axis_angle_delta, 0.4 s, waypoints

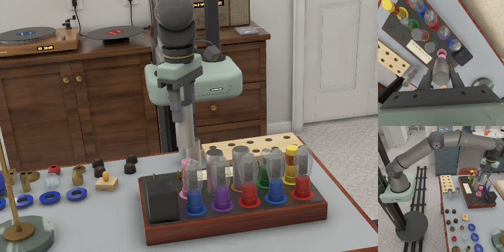R 715 -67 254, 0 0 -100, 77 -64 0, 42. Base. Camera 1767 -186 675, -91 11 -39, 15 99 -7

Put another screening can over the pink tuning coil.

position: 0.6 0.1 -6.3; rotation: -0.17 -0.96 -0.22 0.3; gripper: 3.8
base: 0.0 0.0 0.0
